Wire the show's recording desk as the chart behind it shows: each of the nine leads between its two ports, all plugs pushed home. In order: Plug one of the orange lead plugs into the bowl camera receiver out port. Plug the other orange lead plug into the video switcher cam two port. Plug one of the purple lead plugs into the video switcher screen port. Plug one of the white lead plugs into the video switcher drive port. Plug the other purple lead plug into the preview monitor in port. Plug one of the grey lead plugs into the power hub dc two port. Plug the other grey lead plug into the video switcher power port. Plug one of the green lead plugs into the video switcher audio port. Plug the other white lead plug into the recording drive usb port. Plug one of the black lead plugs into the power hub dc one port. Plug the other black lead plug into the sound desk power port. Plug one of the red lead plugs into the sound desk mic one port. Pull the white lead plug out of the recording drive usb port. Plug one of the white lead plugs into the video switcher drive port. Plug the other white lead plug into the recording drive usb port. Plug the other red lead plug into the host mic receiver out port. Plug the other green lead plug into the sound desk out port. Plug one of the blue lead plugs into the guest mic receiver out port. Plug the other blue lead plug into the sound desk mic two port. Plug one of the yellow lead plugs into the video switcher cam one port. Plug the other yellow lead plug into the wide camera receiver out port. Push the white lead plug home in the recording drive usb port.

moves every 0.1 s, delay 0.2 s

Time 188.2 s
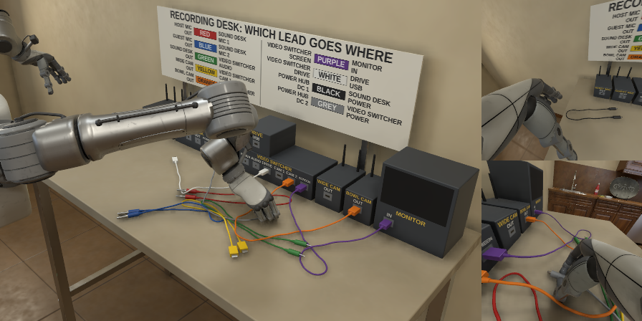C527 R521686533536591523555499416000t518540621i519562623m507547576r489543567e492588478 L347629646542591498494500400104t509510633i525388635m506387635r489387631e243567591

Rt502519492m500500497r500501497
Rt502519492m500500497r500501497
R500495499t502519492m500500497r500501497
R500487499t502519492m500500497
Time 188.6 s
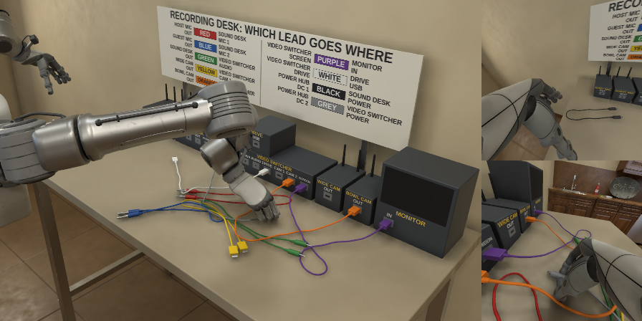C527 R521686533536591523555499416000t518540621i519562623m507547572r489544563e492588478 L347629646542591498494500400104t509510633i525388635m506387635r489387631e243567591

R500476499t502516494i503484492m500501497r500501498
R498466499t501510497i502490496
R492461505500499500500t501508498i502492497m500501498r500501499
R483462513500497500500t501510497i502490495m500501499r500502499
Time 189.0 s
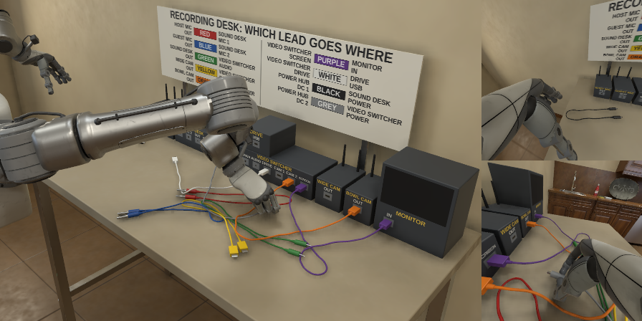C527 R521678533535591523555500416000t518540622i519562623m507548568r489545561e492582476 L347629646542591498494500400104t509510633i525388635m506387635r489387631e243567591

R474466522500496500500t501512495i502488493
R467470529500495500500t501515494i502486492e490482523
R463473533500494500500t502517493i503484491
R462476534500494500500t502517493i502483491
